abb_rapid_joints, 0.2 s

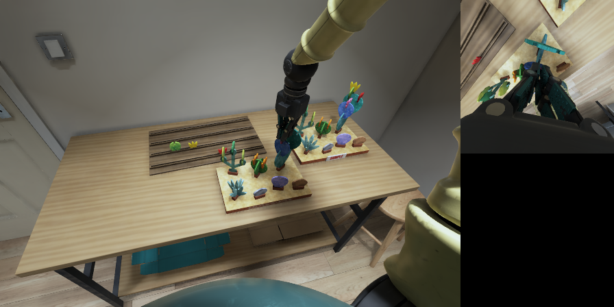R joints 155 19 -8 120 -24 -34 70, 606 -388 220, 0 0 -100, -91 -41 0, 4. Torso joints 650. Base. Camera 127 -27 701, 66 -23 -71, -33 -94 0
MoveAbsJ [155.4,19.0,-8.5,120.2,-24.2,-34.4,70.0], vmax, fine, tool0;
g_MoveTo 4.5;
Set_torso [650.4];
Set_base [0.0,0.0,0.0];

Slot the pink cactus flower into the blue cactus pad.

MoveAbsJ [155.1,19.0,-8.5,120.3,-24.2,-33.8,70.0], vmax, fine, tool0;
g_MoveTo 0.0;
Set_base [0.1,0.1,0.0];
